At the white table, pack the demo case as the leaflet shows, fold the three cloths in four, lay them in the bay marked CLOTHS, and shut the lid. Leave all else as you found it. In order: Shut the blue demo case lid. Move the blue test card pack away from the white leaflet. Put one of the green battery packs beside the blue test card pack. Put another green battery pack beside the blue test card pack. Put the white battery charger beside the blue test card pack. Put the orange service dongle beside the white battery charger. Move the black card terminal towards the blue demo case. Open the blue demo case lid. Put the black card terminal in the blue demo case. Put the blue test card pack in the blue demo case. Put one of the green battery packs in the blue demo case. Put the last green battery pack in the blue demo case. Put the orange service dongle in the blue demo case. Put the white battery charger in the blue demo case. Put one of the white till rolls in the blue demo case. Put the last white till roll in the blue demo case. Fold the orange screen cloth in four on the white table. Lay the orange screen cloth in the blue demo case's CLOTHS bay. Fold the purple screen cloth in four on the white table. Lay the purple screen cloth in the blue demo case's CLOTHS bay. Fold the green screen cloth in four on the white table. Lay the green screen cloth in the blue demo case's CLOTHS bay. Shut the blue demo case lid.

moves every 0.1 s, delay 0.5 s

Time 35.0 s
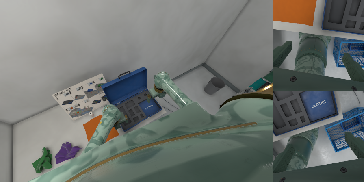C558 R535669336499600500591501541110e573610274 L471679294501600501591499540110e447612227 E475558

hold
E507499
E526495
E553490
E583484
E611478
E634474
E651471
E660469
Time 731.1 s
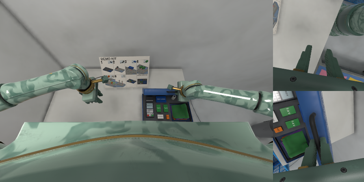C563 R565658324501591541502459591010e619574268 L454634306514599502510500401030e381572273 E500563

R499524476502500500500
R499526478502501500500
R499527480502501501500
R499528482503500501500e491513491
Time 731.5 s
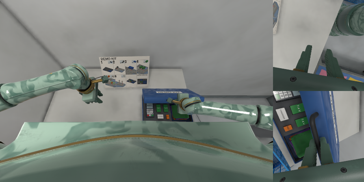C563 R565665312501590544501456590010e620578260 L454634306514599502510500401030e381572273 E500563

R499529483502500501500
R499529485502500500500
R500531487502500500500
R500530489502501500500
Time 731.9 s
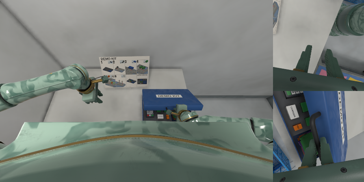C563 R565676301502588548501452588010e618584254 L454634306514599502510500401030e381572273 E500563

R500529492502501500500
R499527494
R499524496501500501500
R499521498
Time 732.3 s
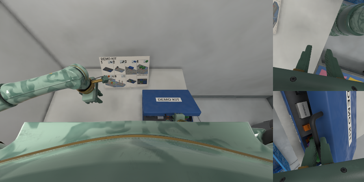C563 R565691291501585553501447585010e612590249 L454634306514599502510500401030e381572273 E500563

R500517500501501500500
R500515501501501500500
R500513502
R500510502
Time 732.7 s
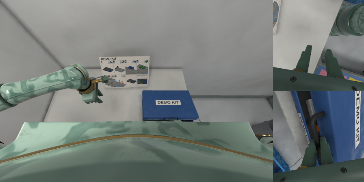C563 R565704286501583555501445583010e604598245 L454634306514599502510500401030e381572273 E500563

R500506503501500501500
hold
R500499504500501500500
hold
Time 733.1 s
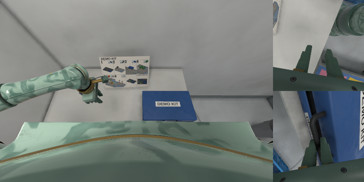C563 R565712285501582557501443582010e597602243 L454634306514599502510500401030e381572273 E500563

hold
R500500504
R500501503
R500504502
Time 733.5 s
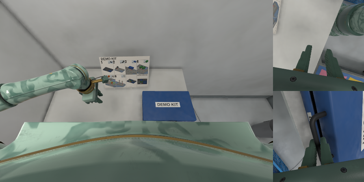C563 R565714284501582557501443582010e594604243 L454634306514599502510500401030e381572273 E500563

R500506501501500500500
R500507501
R500508500
R500508500500501500500
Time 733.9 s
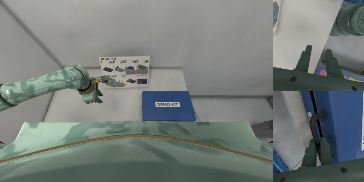C563 R565715284501582557501443582010e594604243 L454634306514599502510500401030e381572273 E500563

R500507500
R500507500500501501500
R500509500
R500511500
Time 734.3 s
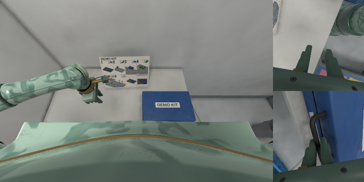C563 R565717284501581558501442581010e591605243 L454634306514599502510500401030e381572273 E500563

R500511499
hold
hold
hold
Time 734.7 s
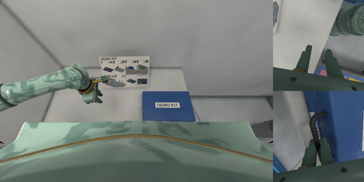C563 R565719284501580561501439580010e588607243 L454634306514599502510500401030e382572273 E500563

R500504498
R500501499
R500500500
hold
hold
